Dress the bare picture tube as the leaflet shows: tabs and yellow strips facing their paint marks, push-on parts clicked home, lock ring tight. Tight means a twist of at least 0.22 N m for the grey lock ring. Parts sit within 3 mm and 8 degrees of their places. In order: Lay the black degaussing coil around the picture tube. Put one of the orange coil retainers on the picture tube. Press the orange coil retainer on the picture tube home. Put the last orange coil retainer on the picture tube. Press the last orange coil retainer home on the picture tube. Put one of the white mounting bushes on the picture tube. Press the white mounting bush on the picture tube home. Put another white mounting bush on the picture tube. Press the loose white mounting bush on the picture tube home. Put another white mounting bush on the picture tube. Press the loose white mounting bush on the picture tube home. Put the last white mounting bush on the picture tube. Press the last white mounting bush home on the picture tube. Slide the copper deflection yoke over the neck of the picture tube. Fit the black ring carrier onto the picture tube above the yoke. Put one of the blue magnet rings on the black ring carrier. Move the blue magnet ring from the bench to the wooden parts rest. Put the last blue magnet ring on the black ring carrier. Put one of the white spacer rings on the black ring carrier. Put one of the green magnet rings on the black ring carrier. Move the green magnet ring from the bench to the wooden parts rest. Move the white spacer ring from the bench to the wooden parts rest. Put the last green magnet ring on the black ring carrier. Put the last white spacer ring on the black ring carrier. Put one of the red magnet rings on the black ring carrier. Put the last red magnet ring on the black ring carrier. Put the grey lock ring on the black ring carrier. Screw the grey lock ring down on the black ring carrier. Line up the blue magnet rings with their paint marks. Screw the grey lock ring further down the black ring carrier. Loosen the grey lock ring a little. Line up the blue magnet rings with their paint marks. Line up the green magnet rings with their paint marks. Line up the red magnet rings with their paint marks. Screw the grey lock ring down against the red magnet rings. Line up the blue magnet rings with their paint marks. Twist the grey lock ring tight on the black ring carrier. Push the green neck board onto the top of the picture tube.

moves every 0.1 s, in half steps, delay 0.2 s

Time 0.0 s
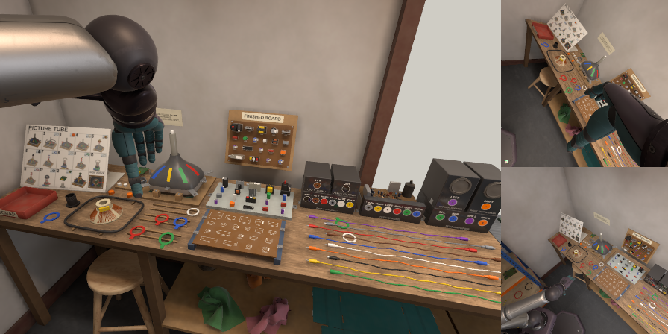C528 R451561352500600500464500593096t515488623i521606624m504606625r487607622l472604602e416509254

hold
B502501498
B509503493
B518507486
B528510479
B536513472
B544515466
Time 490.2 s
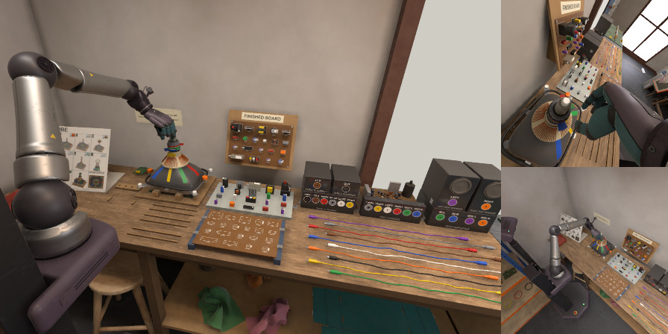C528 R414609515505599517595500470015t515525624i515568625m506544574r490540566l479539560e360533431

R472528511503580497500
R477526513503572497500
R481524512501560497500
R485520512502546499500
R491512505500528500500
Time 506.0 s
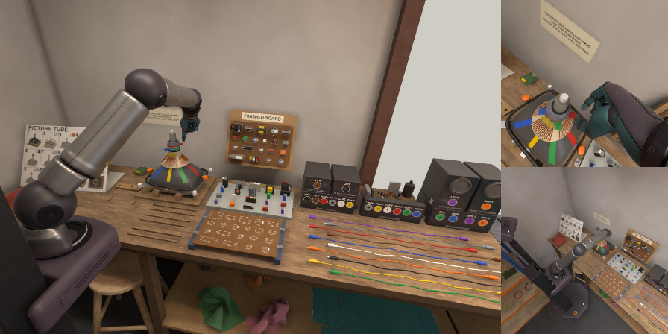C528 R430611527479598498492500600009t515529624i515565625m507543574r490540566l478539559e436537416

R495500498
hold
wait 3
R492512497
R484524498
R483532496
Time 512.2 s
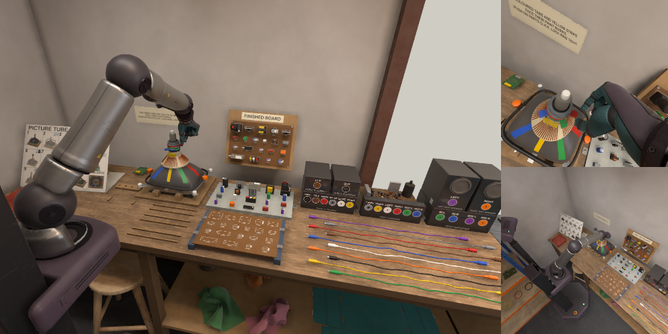C528 R430615524479598503517500598009t515530625i515564625m506544570r490540564l478540558e428529414

Rm500500502r500500502
Rm500499503
Rt500495500i500506501m499499506
Rt500483502i499520502m499504523
Rt500469501i505532501m498525543
Rt500464498i505531498m498549544
Rt500473496i506523496m500553528
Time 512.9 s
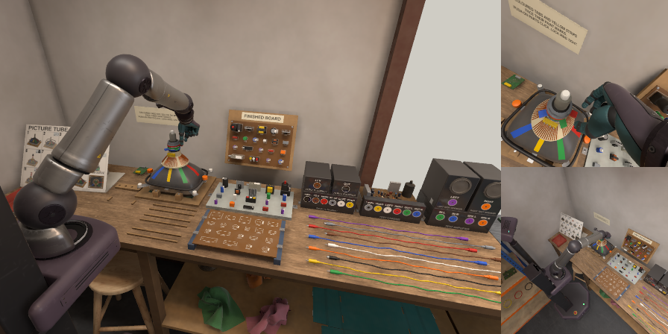C528 R430615524479598503517500598035t515514627i515583628m505547597r490540566l478539559e428529414

Ri505512497m502541509
R499498498i504505499m502521502
Rm501509500
hold
hold
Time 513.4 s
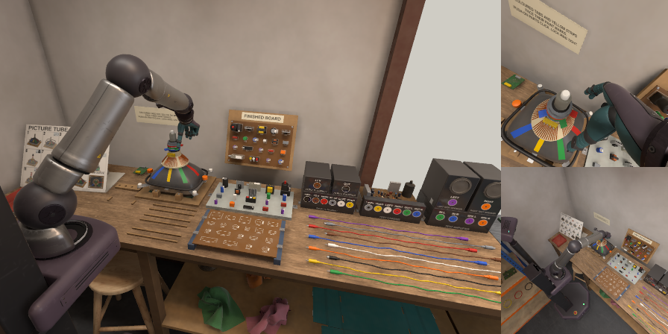C528 R430615524479598503517500598096t515488623i523606624m506606626r490540566l478539559e428529414

R493490503501490497500t500511502i500495501m500494500
R485482510500478496500t500517502i500488501m500488500
R474474516501462491500t500516501i500487501m500488500
R467468521500448489500t500511500i500489500m500488500
R463462521501434487500t500508500i500489500m500488500
R462458517502424484500t500504500i500501500m500499500
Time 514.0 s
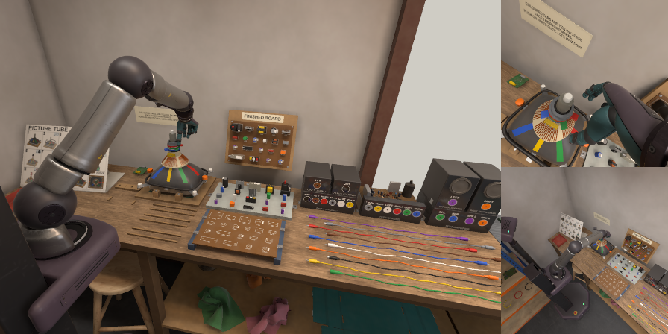C528 R427612526482598501505500600075t515504625i524593626m506594625r490540566l478539559e430532415

R461458511506420483500t500510500i500498500m500498500r500500499
R464458506507418484500t500502500i500497500m500496500r500500501
R466462496508422486500i500497500m500495500
R472468489508428488500i500496500m500496500r500500501
R478474483507442491500t500505500i500498500r500500499l501500500
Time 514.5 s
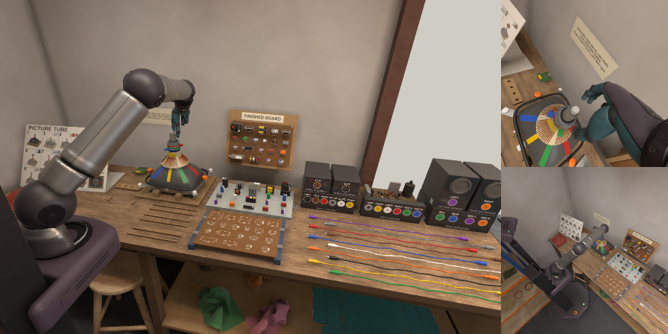C528 R420604529494600497454500589058t515513625i524586626m506586625r490540566l478539559e435540421

R486480482507454495500t501515498i500494500m500494499r500500497l501500498
R492486484505472496500t500503500i500499500m500498500r500500499l501500500
Rt500494500m501501500r500500501l500500501
R498494494502494499500
hold
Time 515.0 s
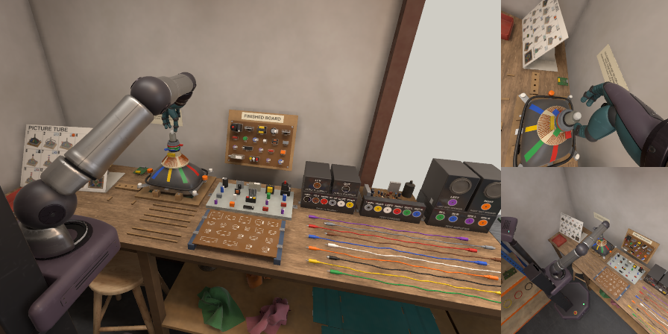C528 R417600527500600500427500568046t515520624i524582626m506581625r490540565l479539558e437542422

hold
hold
R499520498
R499540498
R499556498e516524507
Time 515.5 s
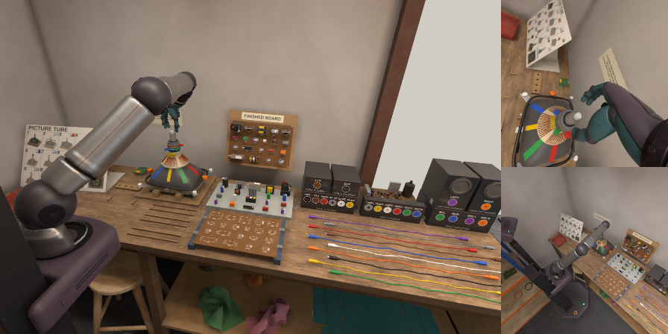C528 R417600526500600501426500567056t515511624i524583626m507583625r490540566l479539560e437543422

R499558498
R499550498
R501540497
R501530497
R501524497t500505500i500495500m500494500
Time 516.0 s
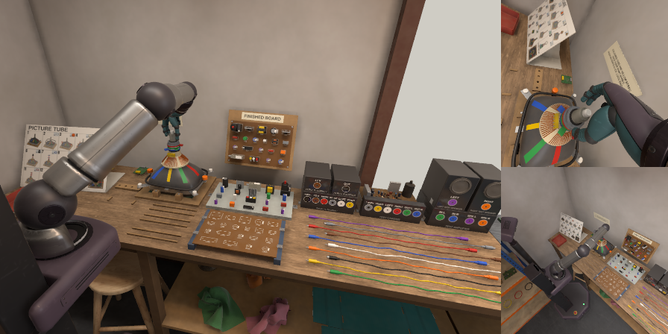C528 R417611527500600500426500567056t515511624i524583626m507583625r490540566l479539560e440546423

R499516498i500490500m500489500
R499512498t500505500m500493500
Rt500504500m500495500
Rt500501500i500498500m500499500
Rt501509499i500495499m499496499r500500498l500500499
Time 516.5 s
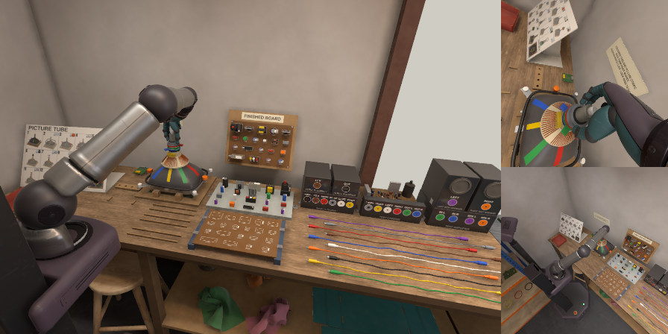C528 R417614527500600501426500567045t515515625i524575626m507575625r490540566l479539560e440548423

Rt501518497i499491498m499492498r500500497l500500497
Rt502524495i499488497m499489497l501500497
Rr500500497
R499504498t502528493i498484497m500486496r500500497l501501498
R499508498t504540486i497478494m500480493l500500498
R499514498498502501500t504541486i497477494m500480493r500500497l500500498
R501522497498504501500t504542485m500480493l500500498
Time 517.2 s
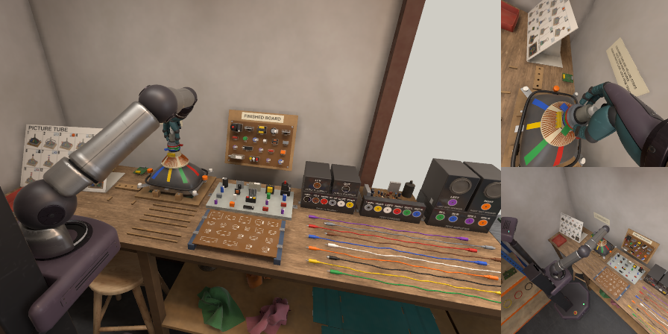C528 R417614527500600501426500567041t515517624i524574625m506573625r490540562l479540556e440548423

R501528497498506501500t504537488i498479495m500482494r500501497l500501498
R501532497500510500500t503532491i498482496m500484495l500501498
R501536497500516500500
R501534497498526501500
R501536497498536501500t504535490r500502499
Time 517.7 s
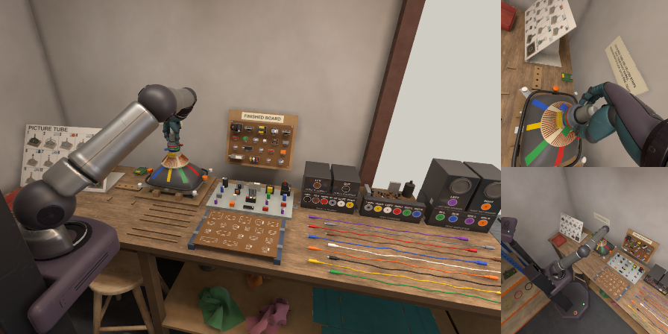C528 R417615527500600501428499570041t514517624i525573625m506573625r490541558l478541553e440547423

R501536497497544499500
R500538496497548499500t504537489i497482495m499484495
R500536496497550499500t504538488m499483495l500501500
R500538496496550500500t505540488i496481495
R502538495496550500500
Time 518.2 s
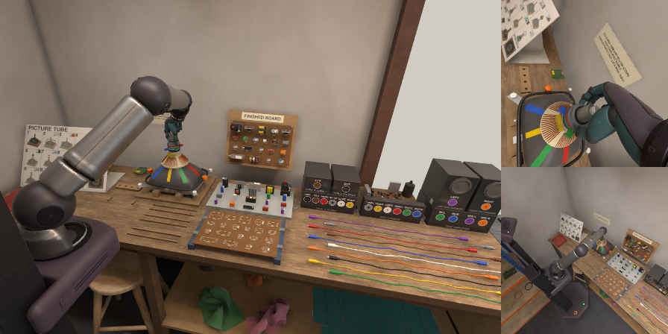C528 R417616527500600502449499586040t513516624i525571625m506572624r490543557l478541552e435539420

R502540495496550501500t506542486i497481495m500483495r499500499l500500499
R502542495496548501500
R502542495496544501500t506544485i497480495m500482495
R502542495496536500500
R502544495494532500500
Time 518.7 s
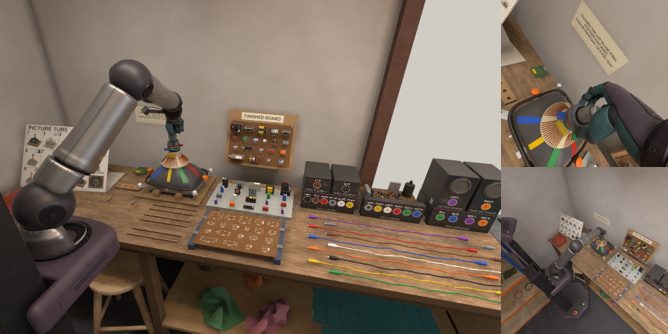C528 R417616527500600502480498598040t512516624i525571625m505571623r490543556l478541551e424530419

R502544495494526500500
R502544495494524500500
R502546495494520500500
R502546495494518502500
R504546494494514502500
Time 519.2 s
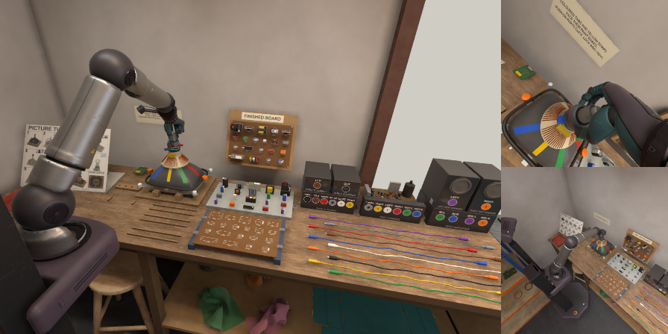C528 R417616527501600503500497600040t511516624i525570625m505571623r490543556l478541551e415526420

hold
hold
hold
hold
hold
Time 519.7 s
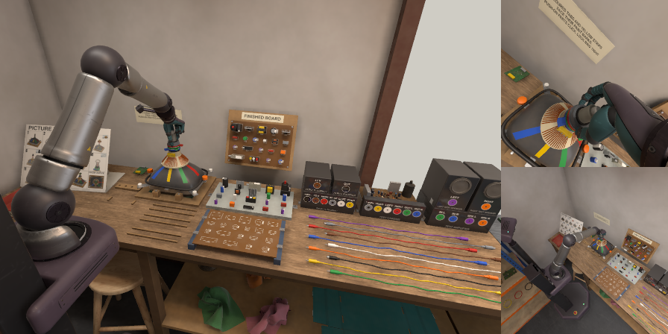C528 R417616527500600503507497600040t510515624i525570625m505571623r490543556l478541551e412525420

R504546494492504501500
R502546495487506501500
R502546495487512501500
R502548495490516502500
R503548492492520501500
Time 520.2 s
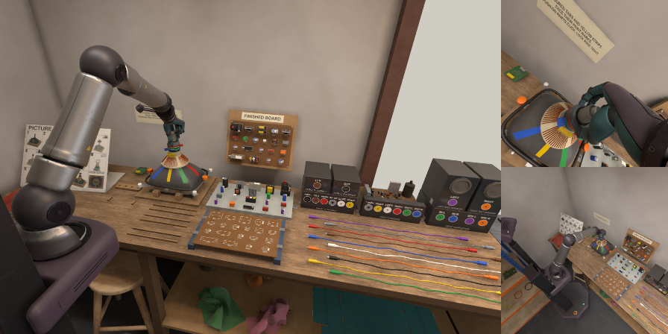C528 R417616527500600501510499600040t510515624i525569625m505571623r490543556l478541551e411525421

R503548492492520501500
R503548492492522501500
R503548492492522501500
R503548492492524501500
R503548492492522501500
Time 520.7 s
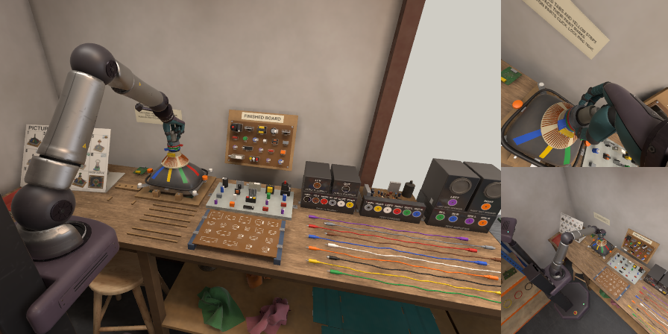C528 R417616528500600501523499597040t509515624i525569624m505571623r490543556l478541551e404524422

R503548492492518501500
hold
hold
hold
hold
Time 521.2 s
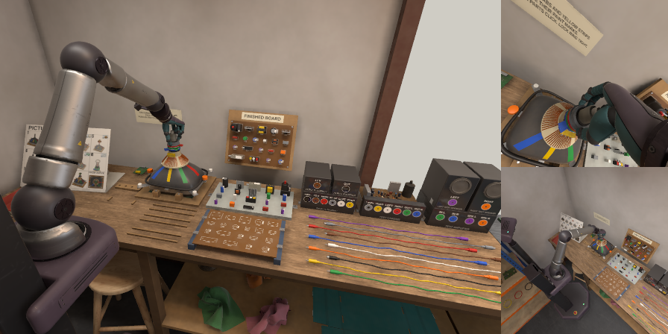C528 R417616528501600501532499595040t508515624i525569624m505571623r490543556l478541551e399524423

R503546490
R503538492
R503526492
R503516492
R503506492t508535491i497486496m500486496
R504504494t502512499i499495499m500495499
R504502494t500499500i500501500m500501500
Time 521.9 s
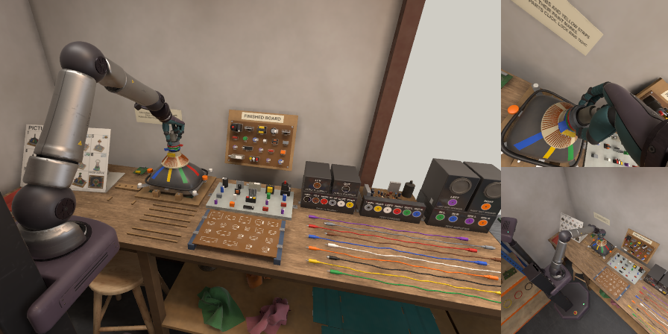C528 R417616528500600500532500595040t508515624i525569625m505571623r490543556l478541551e399524423

Rt500497500i500503500m500503500
R502502493t500495499i500504500m500504500
Rt503495500i499509500m500510501r500500502l500499501
Rt505498500i498510500m501512502r500498506l501498505
Rt505502501i498507500r500499504l501499504
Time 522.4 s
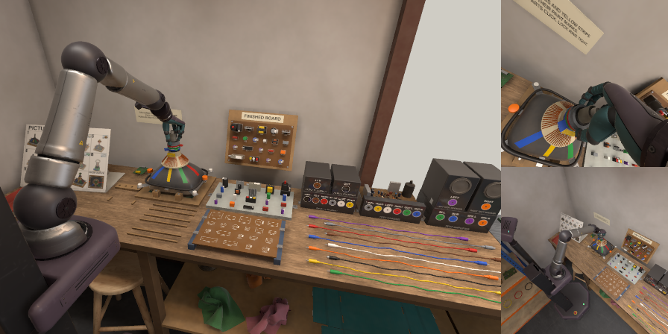C528 R417616527500600498533502594048t508511623i525574625m505574623r490543556l478541551e399523423

Ri499502500m501500501
Rt502502501m500498501r501498503l500500502
R501500497r501498504
Rt501500500m500499500
Rr500500502l500500502
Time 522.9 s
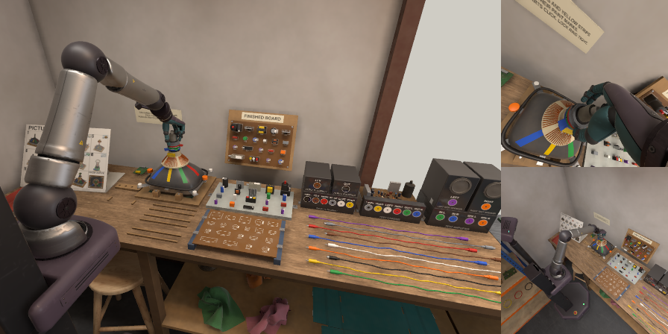C528 R417616527500600497533502594055t514512625i524582625m506582625r490540562l478540556e399523423

R501498497r499501502l501499503
R501492497
R501482497
R501468497
R501456497
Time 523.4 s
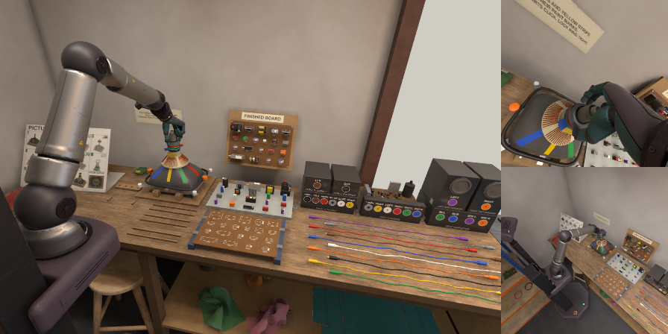C528 R417615527500600497533502594055t514512624i524581625m506582625r490540566l479539560e399523423

R501442497
R499438498
R500450500
R499470498
hold
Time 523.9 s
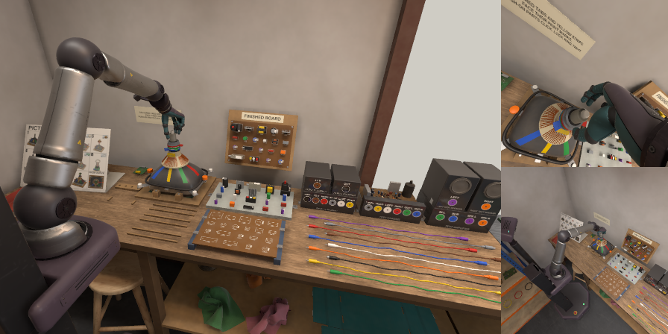C528 R417605527500600498533502594055t514512624i524581625m506582625r490540566l479539560e399521419

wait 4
R501500497
R503500497
hold
hold
hold
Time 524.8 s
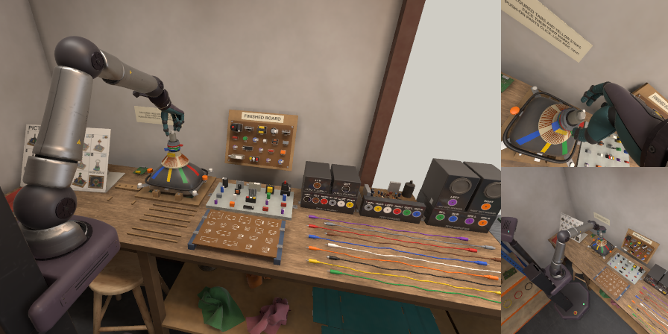C528 R417604527500600497533502594055t514512624i524581625m506582625r490540566l479539560e399521419

Ri500501501
Rt500498500i499504501m500495499
Rt501490501i497512501m499482489
Rt500482500i494517500m499469472
Rt501480498i494517498m500469458
Rt500486498i494512498m502481466
